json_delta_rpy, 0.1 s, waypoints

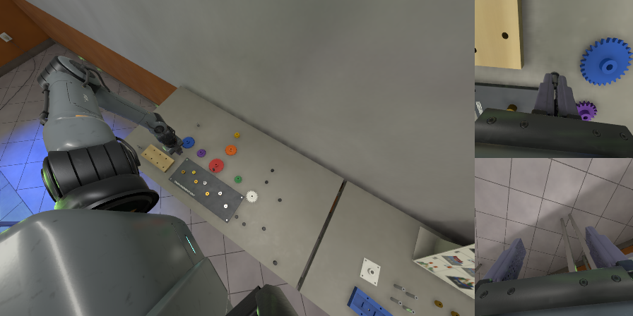R 20 -440 95, 0 0 -100, 0 100 0, 94. L 132 555 54, 0 0 -100, 97 26 0, 9. Base. Head 54 69. Camera 193 45 928, 21 29 -93, 81 -59 0

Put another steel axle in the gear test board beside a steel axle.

{"right": {"position": {"x": 0.2, "y": 0.0, "z": -0.2}}, "left": {"position": {"x": 0.1, "y": -27.2, "z": 32.0}, "rotation": {"roll": -0.3, "pitch": -0.3, "yaw": 0.1}, "grip": 0.00}, "base": {"forward": 0.6, "left": 0.4, "turn_left": 0.0}, "head": {"pan": -0.2, "tilt": 0.0}}
